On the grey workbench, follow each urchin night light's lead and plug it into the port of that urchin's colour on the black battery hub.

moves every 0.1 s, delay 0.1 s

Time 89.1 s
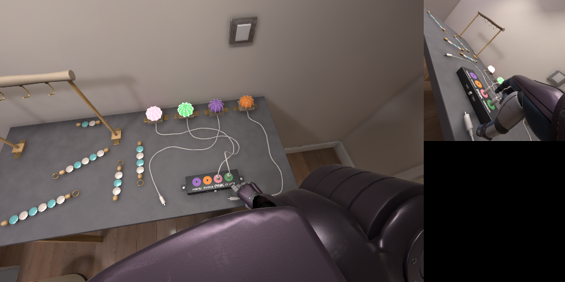C562 R523665287473590533441457568048t513498604i513581604m505537563r492534556l482533550e583598215 E476562

R500502493487512506500
R499501494487512506500
R499501494487512506500
R500502494487512506500
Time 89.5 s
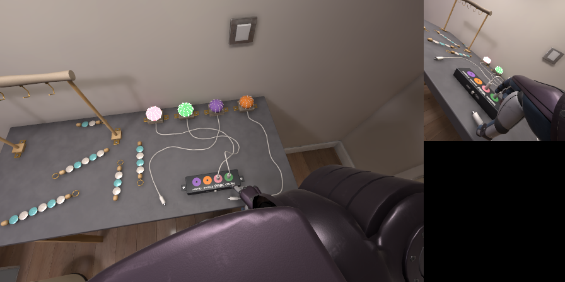C562 R523666283470593521458467584048t513498604i513581604m505537563r492534556l482533550e582596212 E476562

R500503494488512506500
R500504495488512506500
R500505496487512506500
R500507497487512507500
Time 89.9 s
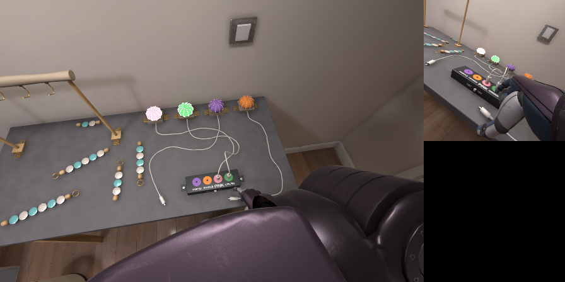C562 R523667280464593510477481595048t513498604i513581604m505537563r492534556l482533550e580596210 E476562

R500508499489511506500
R500508500491509504500
R499508501493507503500
R499508502495504502500
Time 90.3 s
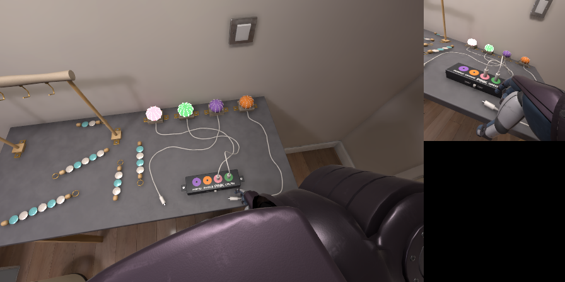C562 R523670279457590501494496600048t513498604i513581604m505537563r492534556l482533550e579597210 E476562

R499507502
R499505501
hold
hold
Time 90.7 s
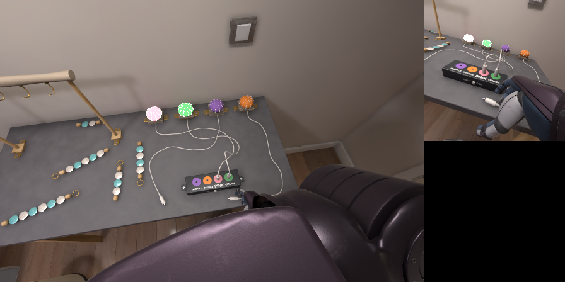C562 R523673279455589499497500600048t513498604i513581604m505537563r492534556l482533550e578599212 E476562

R499500501
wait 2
R499507502500501500500
R499515503
R499517503
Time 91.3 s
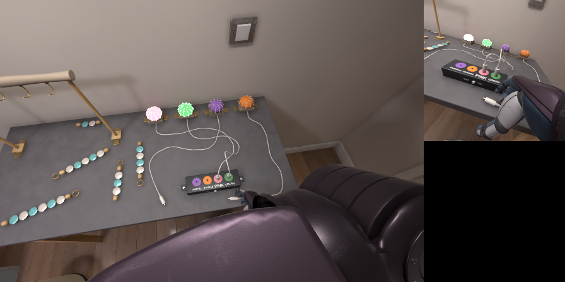C562 R523674280455589499498500600048t513498604i513581604m505537563r492534556l482533550e578600212 E476562

R499514501
R499509500
R499505499
R499502497
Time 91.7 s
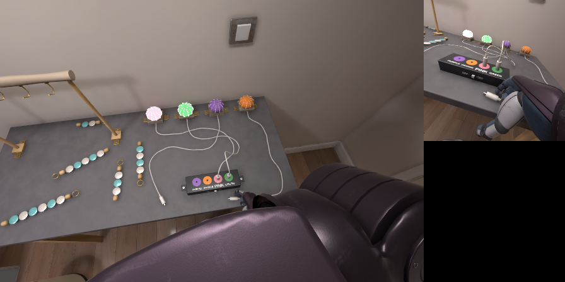C562 R523680280455589499498500600048t513498604i513581604m505537563r492534556l482533550e576602214 E476562

R499500496
R499500496
R499499496t500501499i500497497
R499496498t500508493i500488487
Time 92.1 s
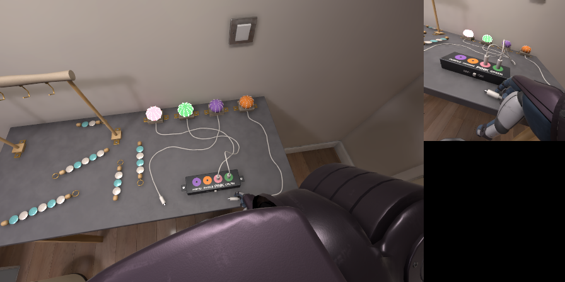C562 R524681279455589499498500600048t513498604i513581604m505537563r492534556l482533550e575602213 E476562

R499493500t500511487i501488487
R499493501t500511489i501490491
R498495502t500509493i501491498
R498495503t500510498i500495500
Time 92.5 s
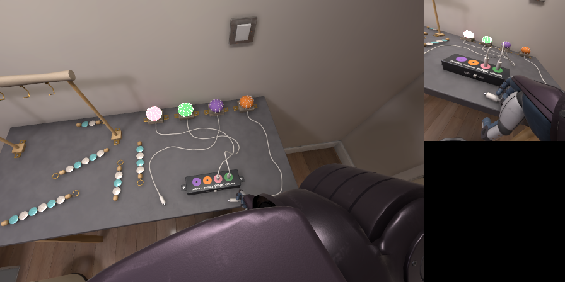C562 R524679278455589499498500600030t513509593i513568592m505537563r492534556l482533550e576601212 E476562

R498496504t500506499i500495500
R498497504i500497499
R498497504i500497500
R498497503
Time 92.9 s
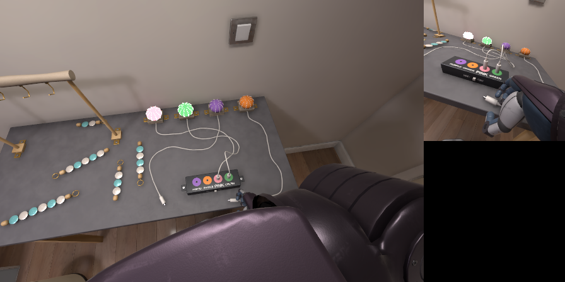C562 R523677280455589499498500600019t513518591i514561592m505537563r492534556l482533550e576601212 E476562

R498498503t501502500i500499500
Rt501503499i501495498m501500499r500500499
R499500502t501502500i500500499m501500500r500500499
Ri500501500r500500499
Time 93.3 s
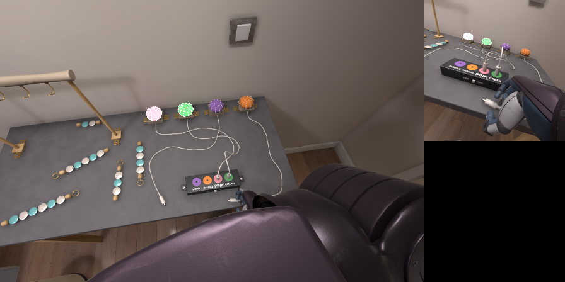C562 R523676281455589499498500600016t514519590i514558591m505537562r492534556l482533550e577601213 E476562

Rr500500501
Rr500500501
hold
hold
R499506503
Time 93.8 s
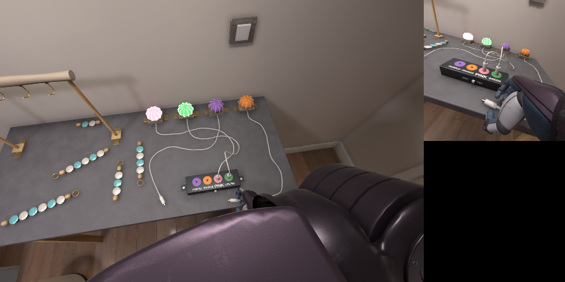C562 R523676281455589499498500600016t514520591i514559591m506537562r492534556l482533550e577601213 E476562

R499511507500501500500
R499512509500502500500
R499512508
R499511505500501500500
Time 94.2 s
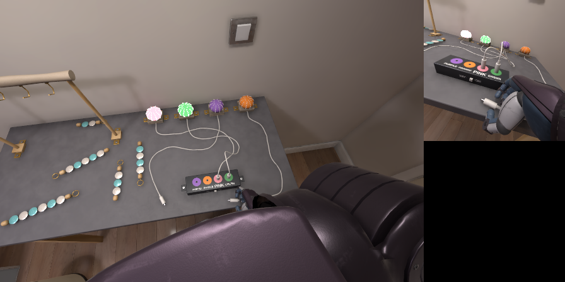C562 R523680283455589500500500600016t514520591i514559591m506537562r492534556l482533550e575604215 E476562

R499509502
R499506500
R499504500
R499502500
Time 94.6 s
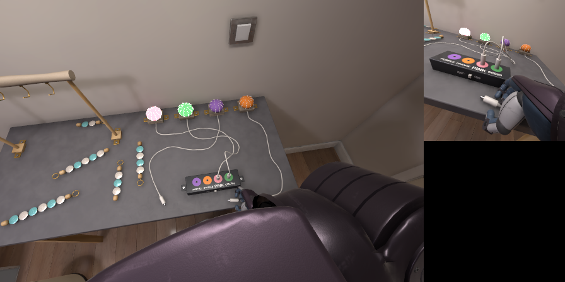C562 R523684284454589500500500600016t514520591i514559591m506537562r492534556l482533550e574606216 E476562

hold
hold
Rt500505500i500495500
hold
hold
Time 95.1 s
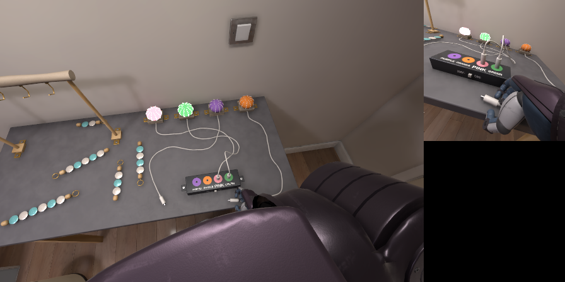C562 R523684284455589500500500600012t514522591i514557591m506537562r492534556l482533550e573606216 E476562

Ri500495500
Rt500501500
Rt500501500i500495500
Rt500502500i500495500
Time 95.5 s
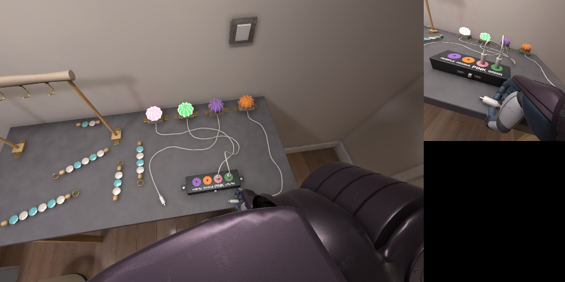C562 R523684284455589500500500600006t514525591i515552592m506537562r492534556l482533550e573606216 E476562

Rt500503500i500495500
Rt500503500i500495500
Rt500500499i500499499r500500499
Rt501503497i501497497m500500498r500500498l500500499
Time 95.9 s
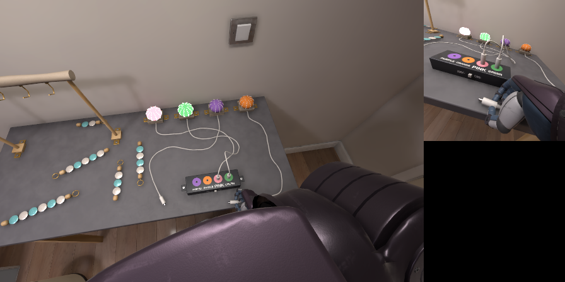C562 R523684284454589500500500600003t514527591i515548593m506537562r492534556l482533550e573606216 E476562

Rt501506497i501495496m500500497r500500497l500500498
Rt501506497
Rt500506498i501494498m500500497r500500498l501500498
Rr500500498l501500498
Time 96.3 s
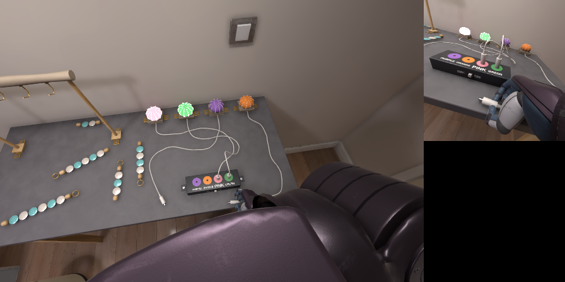C562 R523684284455589500500500600002t515527590i515548591m506537560r492534553l482533548e573606216 E476562

Rm500500497r500500498
Rt501506498i501493497r500500498l500500498
Rm500500497r500500498l500500498
R499497501
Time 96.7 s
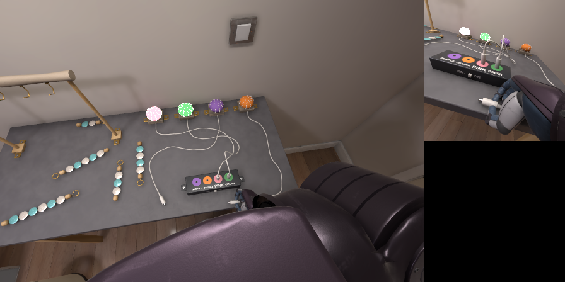C562 R523684284455589500500500600002t514527590i515547592m506537557r492533551l482533546e573606216 E476562

R499492501m500500498r500500498l500500498
R498488500502497497500t501507497m500500498r500501498l500501499
R498487500505494494500
R498486500508492491500
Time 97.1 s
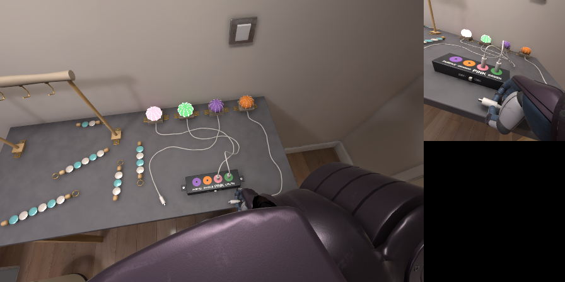C562 R523680284457590501497498600002t514527590i515547592m506537554r492534548l482534544e574605215 E476562

R497486500510490489500
R495486501511489489500m500501499r500501499l500501499
R494487502511489489500e499497495
R492489504511490489500e497499497
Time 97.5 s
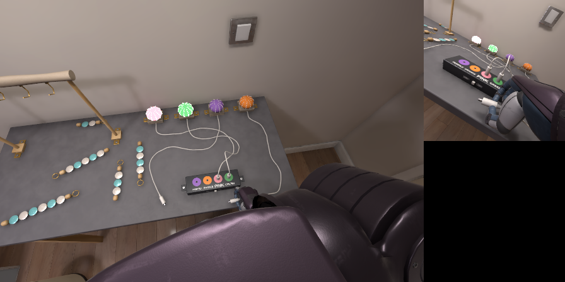C562 R522675284470595509482485597003t515527590i515547592m506538553r492535548l482535543e574603212 E476562

R490490506511490489500e495502498
R488492507511489489500r499501499e493504499
R488494507510489489500e493505500
R488495507510490489500e493505501
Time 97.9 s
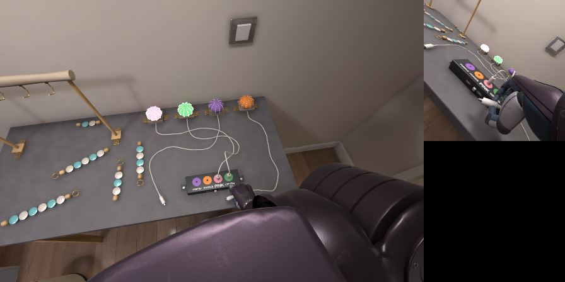C562 R519671287484596521463474589003t515527590i515547592m506538552r492535547l482535543e572603211 E476562

R488495507511490489500
R487495507511489488500
R488495507510489488500
R488495507510489489500
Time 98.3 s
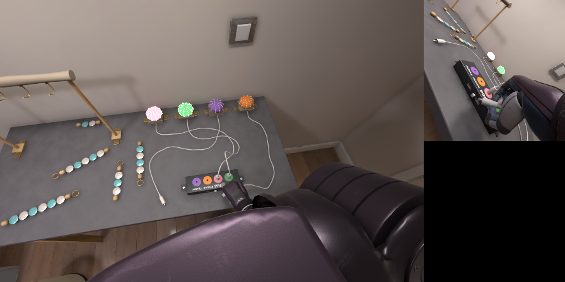C562 R515668290496594535445469578003t515527590i515547592m506538552r491536547l482535543e569605211 E476562

R488495507511489489500
R488496507511490489500
R488496506510490489500
R488495507510489489500
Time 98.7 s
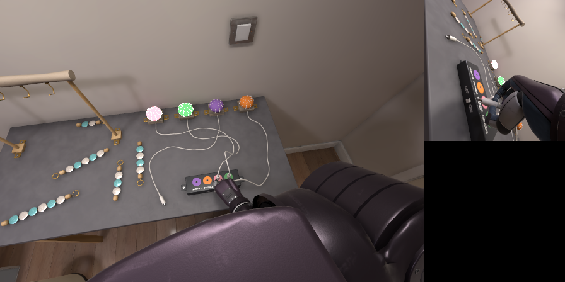C562 R510666293504587549429468563003t515527590i515547592m506538552r491536547l482535543e566608213 E476562

R489496507510489489500
R489496507511489489500
R488496507511489489500
R488496507510489489500
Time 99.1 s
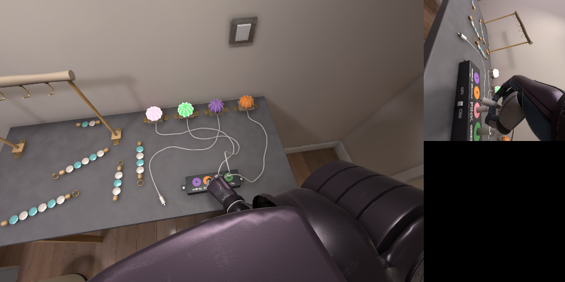C562 R506664297508577563415472545003t515527590i515547592m506538552r491536547l482535543e566610216 E476562

R489496507510490488500
R489496507511490489500
R489496507511489489500
R489496507510489489500
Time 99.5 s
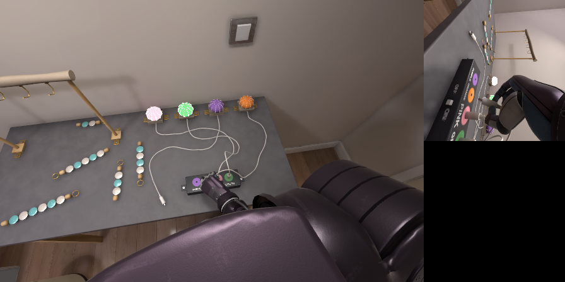C562 R502662300509564576406481528003t515527590i515547592m506538552r491536547l482535543e566612220 E476562

R489498508510490489500
R490503507509491490500
R491507506507492492500
R494509503504495495500
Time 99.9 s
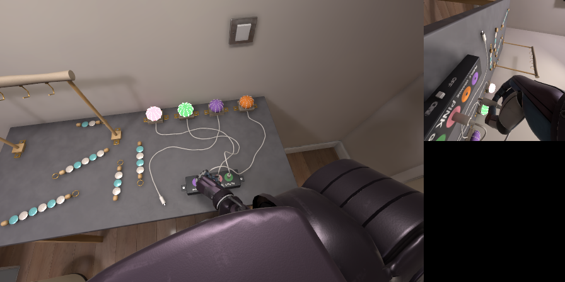C562 R498662303507552585401493512003t515527590i515547592m506538552r491536547l482535543e567615226 E476562

R497509502502498498500
R499506500501499499500
R499504499e499500500
hold
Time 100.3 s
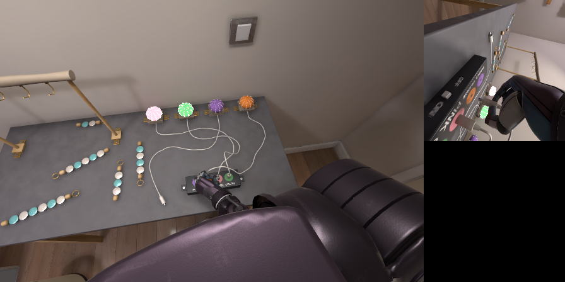C562 R497664304505549587400496508003t515527590i515547592m506538552r491536547l482535543e564616226 E476562

hold
hold
hold
Re506501508
Re511501514
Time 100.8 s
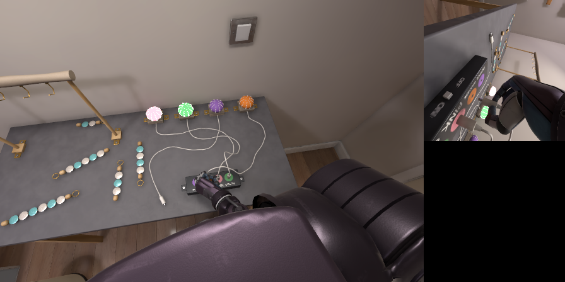C562 R497665304505549587400496508003t515527590i515547592m506538552r491536547l482535543e565616226 E476562

R501504501502501501500e509501514
R500509501505501503500e504502511
R498510500505500503500e501502508
R497507499502499502500e500502506
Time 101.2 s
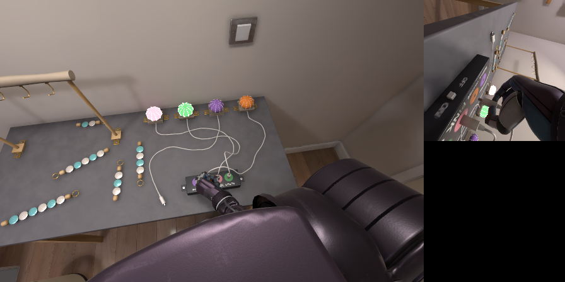C562 R497666304505546589401494509003t515527590i515547592m506538552r491536547l482535543e568616231 E476562

R498505500
R499505500
R499504500t501506498i501493496
R499503500
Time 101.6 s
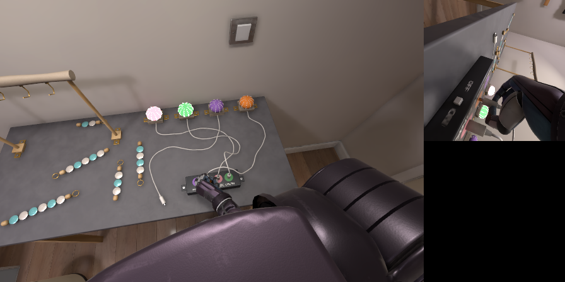C562 R497669304503544590401492508003t514527590i515547592m506538552r491536547l482535543e568617233 E476562

hold
hold
R500502501t503508497i502492495m500500501r500500501
R500503501t503515493i503486490l500499501
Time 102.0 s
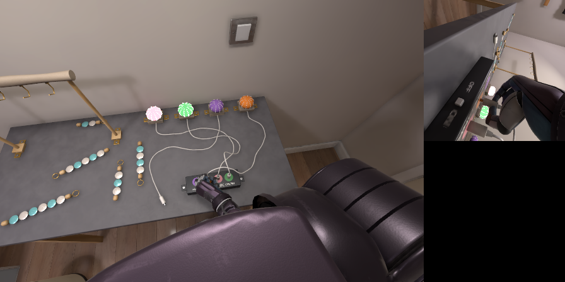C562 R497669304503544590401492508003t513527590i515547591m506538552r491536547l482535543e568617234 E476562

R500504501t504520489i504482486
R500505501i504481485
R500506501t504520489l500501500
R500507500t505520489m500500499r500501499
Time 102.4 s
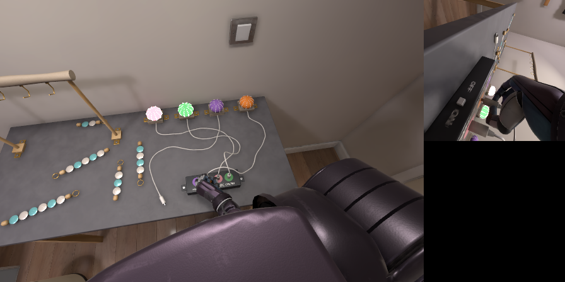C562 R497669304503544590401492508002t513528590i516547591m506538553r491536548l481534544e568617234 E476562

R500507500
R501508500
R500506501
R500506500
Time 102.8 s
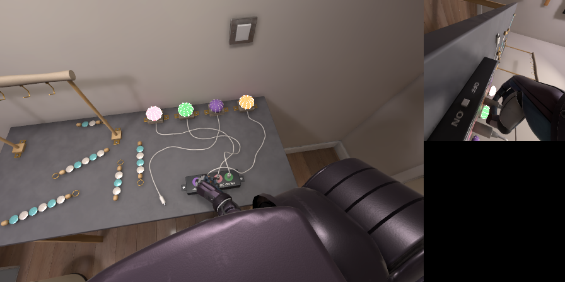C562 R497671304503544590401491508001t513529590i516547591m506538553r491537547l481535543e568617236 E476562

hold
R500506501
hold
Rt505520488i505481486l501500499
R500505501t504516491i504485490
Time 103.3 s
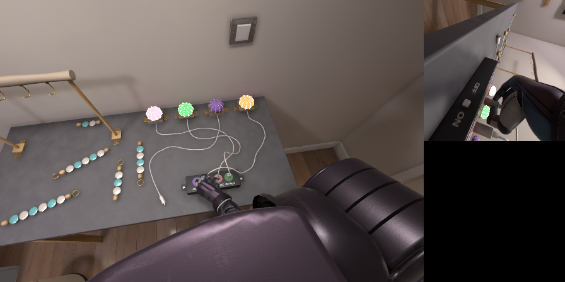C562 R497671304503544590401491508001t512529590i516547591m506538552r491537547l481535543e568618237 E476562

R500504501t501506498i501494498l500499500
R499502501t500499500i500501500l500500501
R499501501t501496500i500503500
R498499501t500495501i499505500
Rt502493501i499508500m500499504r500498503l500500501
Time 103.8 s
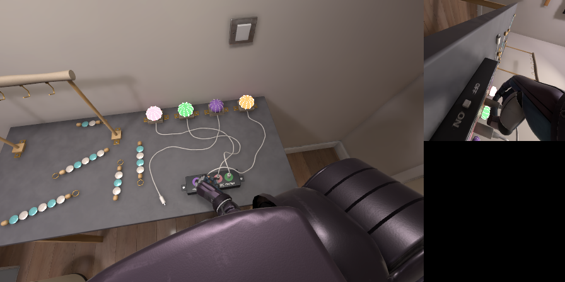C562 R497671304503545589401492508004t512527590i515549591m506538552r491537547l481535543e568617236 E476562

Rt502496501m500498506r500499503l501498503
Rt502499500m499499507r500499503l500499503
Ri500501500m499500505r500500502l501498504
Rt500498500i500503500m500500504r500498503l500499503
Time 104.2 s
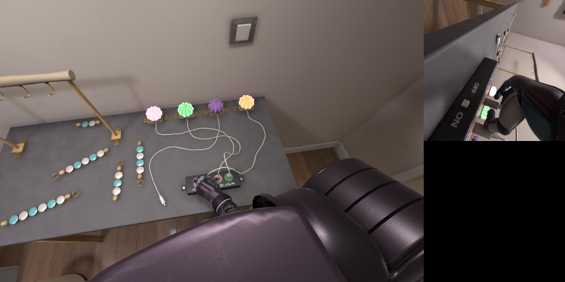C562 R497671304503544590401492508012t514521591i514557591m506536558r491535550l482534546e568617235 E476562

R499500497r500498503l501499502
R498499492m500500502r500499503l500500501
R498498487l500500501
R498498485r500500502l500500501
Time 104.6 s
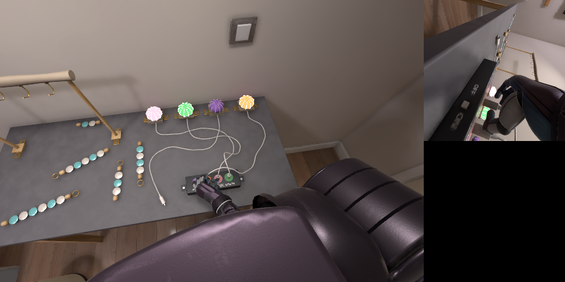C562 R496671302503544590401492508015t514520591i514559591m505536562r492533553l482533549e568617234 E476562

R498497485496499498500
R498495486491497497500r500500501l501500501
R498492489490497497500e498492479
R497490493491496498500e512496504
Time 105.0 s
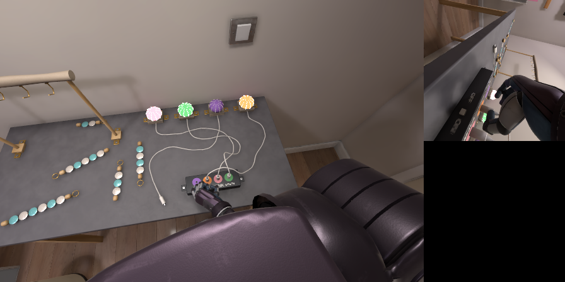C562 R496670295503550586400495506016t514520591i514559591m505536562r492533555l482533550e567615226 E476562

R497491495490495498500e524498527
R495491495487495497500e528500545
R492491495484494495500
R488494496483493494500
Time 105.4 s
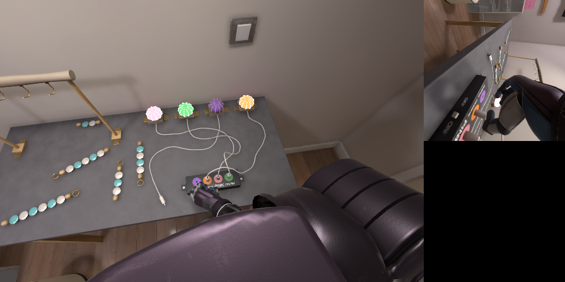C562 R495665293500562578400498501016t514520591i514559591m505536562r492533555l482533550e575613235 E476562

R484497497482493494500
R482500499482494495500
R482502500482494495500
R482502501482494495500
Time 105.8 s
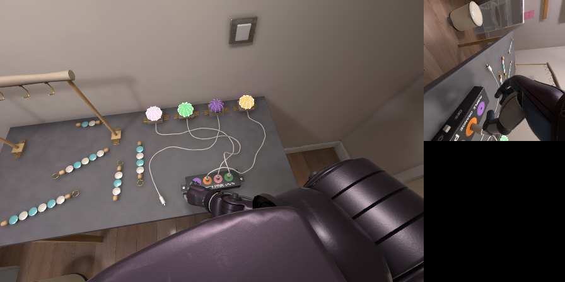C562 R489664290499580560401506491016t514520591i514559591m505536562r492533555l482533550e577615256 E476562

R482502502482493495500
R482502502483493495500
R482503502482494495500
R481503502482494495500
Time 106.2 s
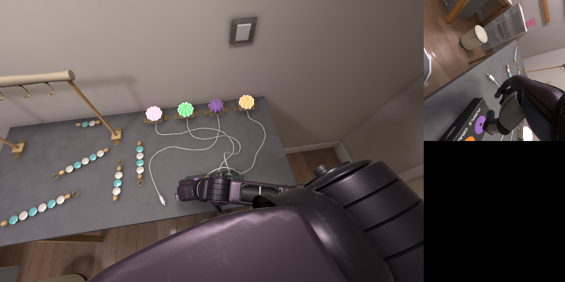C562 R483666290501592539403510479016t514520591i514559591m505536562r492533555l482533550e569617271 E476562

R481502502482494495500
R481502501482494495500e475497530
R482503501483494495500e474495528
R482503501483494495500
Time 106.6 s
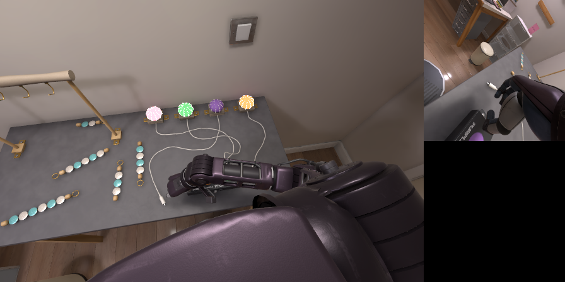C562 R475667289506599515406511467016t514520591i514559591m505536562r492533555l482533550e559617284 E476562

R482503501483494495500
R481503500483494496500
R482503500483494495500
R483504500483494495500
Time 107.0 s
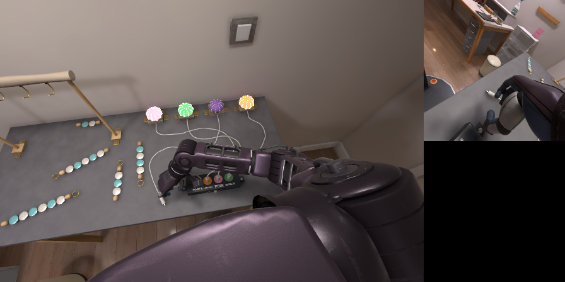C562 R468669289513599491410508457016t514520591i514559591m505536562r492533555l482533550e546616292 E476562

R483506500483494495500e463492515
R484508499485494496500e464490514
R487511499488495497500e466491509
R491512498491497497500e473494504
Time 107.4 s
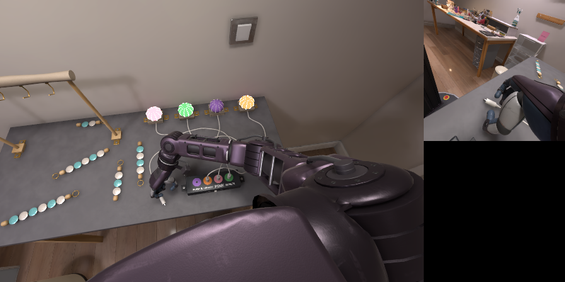C562 R462671288522593469415503447016t514520591i514559591m505536562r492533555l482533550e531613297 E476562

R495512498495499498500e482496501
R497509498e490498501
R499505499e496498502
hold
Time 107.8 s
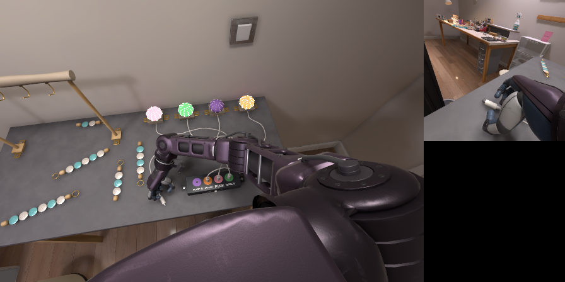C562 R459676287525589462417500445016t514520591i514559591m505536562r492533555l482533550e523611298 E476562

hold
hold
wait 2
R500500498
hold
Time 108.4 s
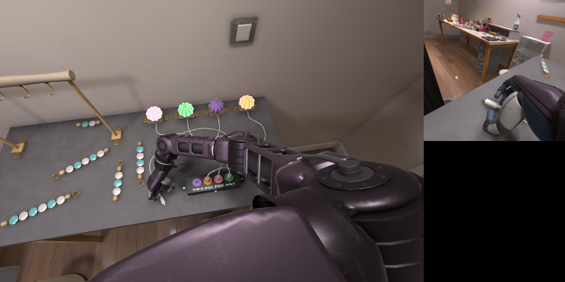C562 R459676287525589462417500445016t514520591i514559591m505536562r492533555l482533550e522610299 E476562

hold
hold
R497505497
R493510495
R491512494
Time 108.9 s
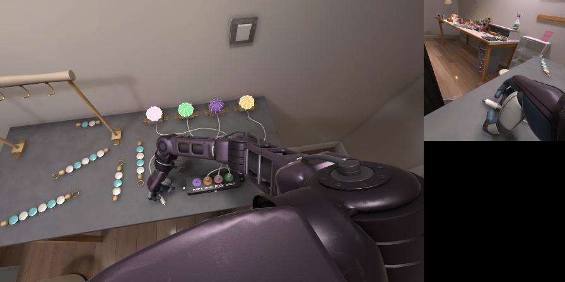C562 R459677287525589462417500445016t514520591i514559591m505536562r492533555l482533550e522611298 E476562

R492512495
R495511496
R498509498
R499507499
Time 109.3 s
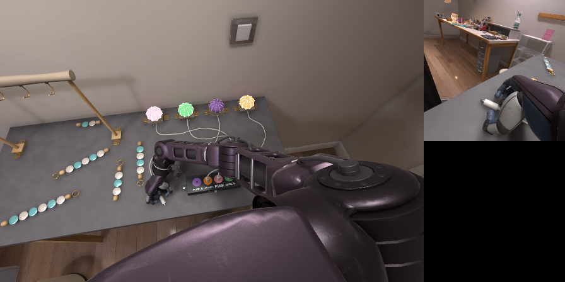C562 R456682285525589462417500445016t514520591i514559591m505536562r492533555l482533550e516611295 E476562

R499505499
R500503500
hold
hold
